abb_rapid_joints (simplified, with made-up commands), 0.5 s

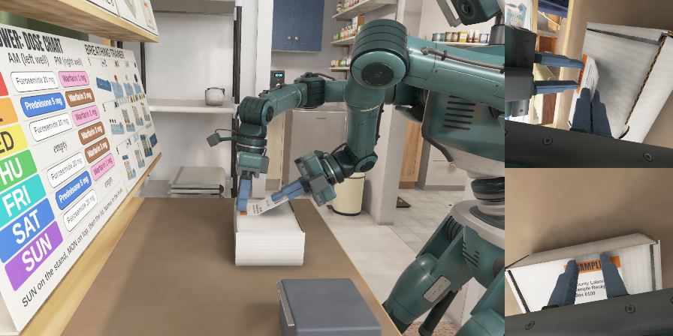R joints 87 15 -95 75 84 -76 60, 550 -33 96, 13 6 -99, 0 -100 -6, 30. L joints 105 -7 -130 111 36 -83 47, 468 -33 108, 87 -1 -49, -49 1 -87, 0. Torso joints 379. Base. Camera 596 795 387, -8 -97 -24, -100 7 3
T_ROB_R: MoveAbsJ [87.1,15.5,-95.3,74.6,84.4,-76.5,60.4], v10, fine, tool0;
T_ROB_R: g_MoveTo 30.4;
T_ROB_L: MoveAbsJ [104.7,-6.8,-130.1,110.7,35.9,-83.3,47.1], v10, fine, tool0;
T_ROB_L: g_MoveTo 0.2;
Set_torso [378.7];
Set_base [0.0,0.0,0.0];

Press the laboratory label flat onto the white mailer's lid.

T_ROB_R: MoveAbsJ [86.6,15.5,-95.6,74.2,84.0,-76.0,60.2], v10, fine, tool0;
T_ROB_L: MoveAbsJ [104.7,-6.7,-130.1,110.8,36.0,-83.2,47.1], v10, fine, tool0;
T_ROB_L: g_MoveTo 12.2;
